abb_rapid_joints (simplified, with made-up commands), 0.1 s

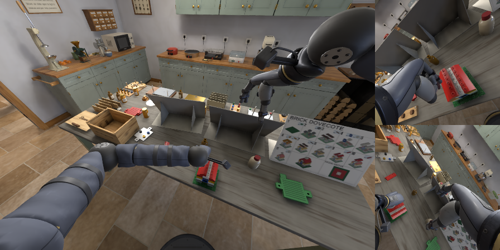R joints 127 60 -96 123 90 -81 57, 460 -204 481, -1 0 -100, 99 14 -1, 89, tips 15 -5 124, 24 99 125, 6 99 125, -10 40 66, -22 39 60. L joints 64 12 -91 103 28 -78 75, 468 -85 143, 0 0 -100, -94 34 0, 0, tips 21 -44 80, 18 -47 124, 6 -44 74, -10 -40 66, -22 -39 60. Torso joints 795. Base. Head 0 43. Camera 133 0 712, 73 0 -68, 0 -100 0
T_ROB_R: MoveAbsJ [126.8,59.6,-95.6,122.7,89.5,-81.5,56.7], v10, fine, tool0;
T_ROB_R: g_MoveTo 88.8;
T_ROB_R: Set_thumb [14.8,-5.1,124.4];
T_ROB_R: Set_index [23.6,98.6,125.3];
T_ROB_R: Set_middle [6.2,98.9,125.5];
T_ROB_R: Set_ring [-9.9,40.2,66.1];
T_ROB_R: Set_little [-21.6,39.3,59.7];
T_ROB_L: MoveAbsJ [63.9,12.3,-91.3,102.9,28.1,-77.9,75.2], v10, fine, tool0;
T_ROB_L: g_MoveTo 0.0;
T_ROB_L: Set_thumb [20.9,-43.9,80.3];
T_ROB_L: Set_index [17.6,-47.5,124.5];
T_ROB_L: Set_middle [6.1,-43.8,74.3];
T_ROB_L: Set_ring [-10.1,-40.5,66.5];
T_ROB_L: Set_little [-22.2,-39.0,59.9];
Set_torso [795.4];
Set_base [0.0,0.0,0.0];
Set_head [0.0,43.0];

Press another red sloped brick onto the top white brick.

T_ROB_R: MoveAbsJ [126.8,59.5,-95.6,122.7,89.5,-81.5,56.8], v10, fine, tool0;
T_ROB_R: g_MoveTo 88.9;
T_ROB_R: Set_thumb [15.0,-5.3,124.4];
T_ROB_R: Set_index [23.6,98.8,125.8];
T_ROB_R: Set_middle [6.1,98.8,125.5];
T_ROB_R: Set_ring [-9.9,40.2,66.2];
T_ROB_R: Set_little [-21.4,39.3,59.8];
T_ROB_L: MoveAbsJ [62.9,10.6,-91.7,101.4,26.8,-77.8,75.8], v100, fine, tool0;
T_ROB_L: Set_thumb [21.3,-44.2,80.8];
T_ROB_L: Set_index [17.5,-48.2,124.4];
T_ROB_L: Set_middle [6.1,-43.2,74.5];
T_ROB_L: Set_ring [-10.3,-40.8,67.1];
T_ROB_L: Set_little [-22.5,-39.0,60.1];
Set_base [-0.1,0.0,0.0];
Set_head [0.1,43.0];
